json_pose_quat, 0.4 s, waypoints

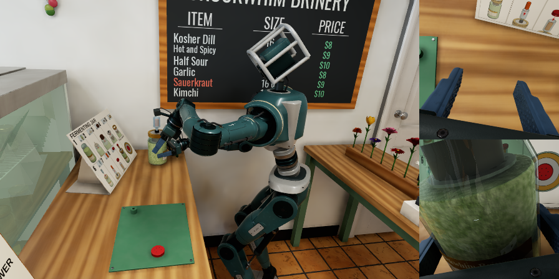R 605 108 862, 61 78 -14, 78 -62 0, 100. L 432 344 1012, 51 21 -83, 39 -92 0, 62. Base. Camera -183 1214 1454, 37 -86 -36, -91 -42 5
{"right": {"position": [0.605, 0.108, 0.862], "rotation": [0.287, -0.680, -0.328, -0.590], "gripper": 0.100}, "left": {"position": [0.432, 0.344, 1.012], "rotation": [0.057, -0.938, -0.190, -0.284], "gripper": 0.062}, "base": [0.000, 0.000, 0.000]}

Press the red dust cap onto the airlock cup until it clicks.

{"right": {"position": [0.605, 0.107, 0.860], "rotation": [0.285, -0.682, -0.328, -0.588], "gripper": 0.090}, "left": {"position": [0.351, 0.456, 0.962], "rotation": [0.098, -0.899, -0.327, -0.276]}}
